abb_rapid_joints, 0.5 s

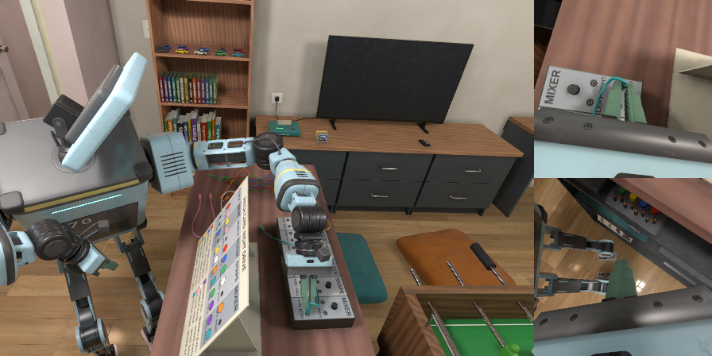R joints 139 30 -102 137 -78 45 -5, 285 9 61, -17 50 -85, 95 31 -1, 0. L joints -37 119 62 83 110 -46 -15, 660 394 76, 54 -30 -79, -50 -86 -1, 7. Torso joints 344. Base. Camera 1005 -9 781, -68 48 -55, 54 84 7
T_ROB_R: MoveAbsJ [139.2,29.9,-102.0,136.7,-78.2,45.2,-5.2], vmax, fine, tool0;
T_ROB_R: g_MoveTo 0.0;
T_ROB_L: MoveAbsJ [-36.6,119.1,62.1,83.4,110.2,-45.8,-15.2], vmax, fine, tool0;
T_ROB_L: g_MoveTo 7.4;
Set_torso [344.4];
Set_base [0.0,0.0,0.0];

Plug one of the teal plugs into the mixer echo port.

T_ROB_R: MoveAbsJ [139.3,29.9,-101.9,136.7,-78.1,45.3,-5.2], vmax, fine, tool0;
T_ROB_R: g_MoveTo 0.3;
T_ROB_L: MoveAbsJ [-36.4,119.4,61.7,83.2,110.3,-46.3,-15.2], vmax, fine, tool0;
T_ROB_L: g_MoveTo 0.0;
Set_base [0.2,0.0,0.0];
